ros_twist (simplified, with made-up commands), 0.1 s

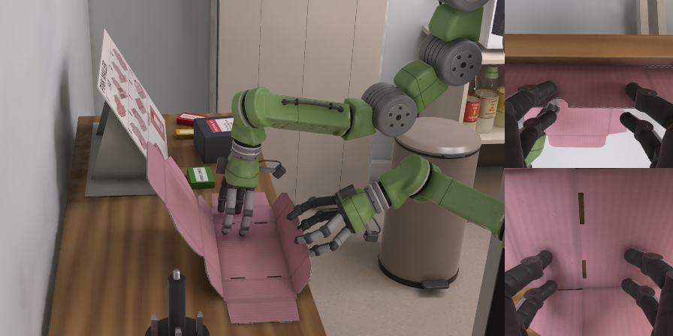R 543 -102 20, 16 1 -99, 1 100 1, 74, tips 19 -45 147, 18 45 147, -18 45 146, -18 -45 146. L 421 29 55, 89 -1 -46, 2 100 1, 71, tips 19 45 147, 18 -42 146, -18 -45 147, -18 44 146. Base. Camera 726 1344 866, -14 -88 -45, -99 14 3

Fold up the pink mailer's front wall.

right_twist: {linear: {x: 0.000, y: 0.000, z: 0.000}, angular: {x: 0.00, y: 0.00, z: 0.00}}
right_gripper: {position: 0.074}
right_thumb: {thumb_x: 0.000, thumb_y: 0.000, thumb_z: 0.000}
right_index: {index_x: 0.000, index_y: 0.000, index_z: 0.000}
right_middle: {middle_x: 0.000, middle_y: 0.000, middle_z: 0.000}
right_ring: {ring_x: 0.000, ring_y: 0.000, ring_z: 0.000}
left_twist: {linear: {x: 0.152, y: 0.001, z: 0.004}, angular: {x: 0.00, y: 0.00, z: 0.00}}
left_gripper: {position: 0.078}
left_thumb: {thumb_x: 0.000, thumb_y: 0.000, thumb_z: 0.000}
left_index: {index_x: 0.000, index_y: -0.016, index_z: -0.002}
left_middle: {middle_x: 0.000, middle_y: 0.000, middle_z: 0.000}
left_ring: {ring_x: 0.000, ring_y: 0.000, ring_z: 0.000}
cmd_vel: {linear: {x: 0.000, y: 0.000}, angular: {z: 0.00}}
